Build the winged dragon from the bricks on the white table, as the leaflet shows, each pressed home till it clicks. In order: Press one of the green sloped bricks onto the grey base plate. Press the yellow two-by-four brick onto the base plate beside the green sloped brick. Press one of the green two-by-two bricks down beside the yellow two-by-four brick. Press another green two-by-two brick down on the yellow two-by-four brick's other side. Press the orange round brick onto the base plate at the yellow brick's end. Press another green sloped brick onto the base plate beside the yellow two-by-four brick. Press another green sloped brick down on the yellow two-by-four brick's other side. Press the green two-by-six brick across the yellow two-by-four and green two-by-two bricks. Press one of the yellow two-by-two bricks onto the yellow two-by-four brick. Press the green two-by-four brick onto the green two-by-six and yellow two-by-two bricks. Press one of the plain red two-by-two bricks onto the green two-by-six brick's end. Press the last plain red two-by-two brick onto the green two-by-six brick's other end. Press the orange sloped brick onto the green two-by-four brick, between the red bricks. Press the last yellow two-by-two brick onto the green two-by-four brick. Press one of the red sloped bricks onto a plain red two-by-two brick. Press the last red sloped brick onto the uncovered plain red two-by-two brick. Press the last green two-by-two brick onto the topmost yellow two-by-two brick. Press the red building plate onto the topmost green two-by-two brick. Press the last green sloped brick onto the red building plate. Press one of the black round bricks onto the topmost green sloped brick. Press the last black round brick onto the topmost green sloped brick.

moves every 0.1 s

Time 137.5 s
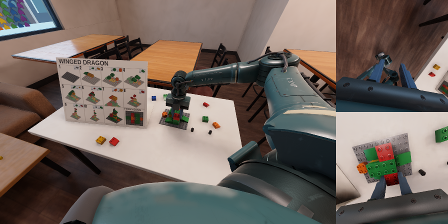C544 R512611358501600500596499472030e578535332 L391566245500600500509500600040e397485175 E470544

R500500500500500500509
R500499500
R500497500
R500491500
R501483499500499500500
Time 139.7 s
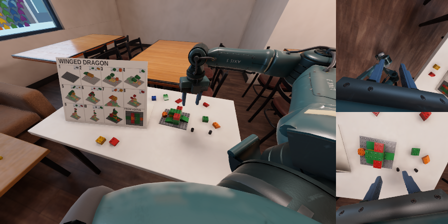C544 R526585355501600500600499509053e593530322 L391565245500600500509500600040e397485175 E470544

R497502504501502501500e499512502
R498504505501504501500e498510502
R498504506501505501500e497511503
R498504506501505501500e498515503
R499505506500506501500e498517501 Le500502499
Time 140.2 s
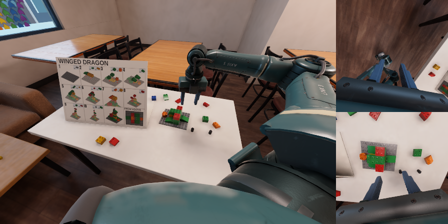C544 R524587358499600502600501502053e592536323 L391565245500600500509500600040e397485175 E470544

R501506506500507501500e498518500
R503506507500508501500e500517499
R505508507500509501500e502518497
R507508507500510501500e501518497
R510508507500511501500e502520495
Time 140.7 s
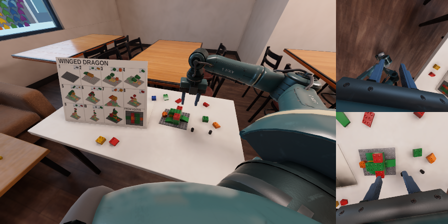C544 R526591361497600502599503486053e592546323 L391565245500600500509500600040e397486175 E470544

R513509507500511500500e503519494
R515510507500511500500e504517493
R516509506500512500500e505516492
R518509505499512500500e504516492
R519509504499512499500e505514491
